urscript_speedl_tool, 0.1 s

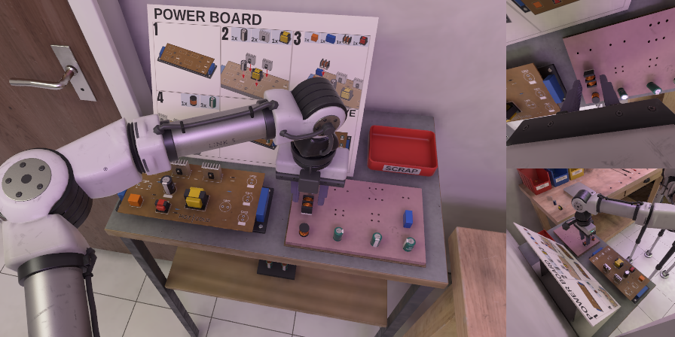R 64 619 391, 0 100 0, 98 0 -20, 34. Camera 675, -5 80 59, 100 6 0

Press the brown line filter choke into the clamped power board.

speedl(in_tool([0.000, -0.007, 0.056, 0.00, 0.00, 0.00]), a=5)
rq_move(176)
